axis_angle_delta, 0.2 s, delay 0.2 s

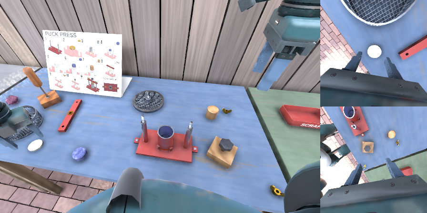R 336 -296 1156, 0 -1 -100, 87 -49 0, 68. L 452 403 900, -1 0 -100, 50 -87 0, 66. Base. Camera 110 -15 1328, 70 -13 -71, -18 -98 0

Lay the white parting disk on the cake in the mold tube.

right position: 0.0 0.0 0.0
left position: 0.3 0.2 -0.6; rotation: 0.52 -0.85 0.09 0.3
base: 0.0 0.0 0.0
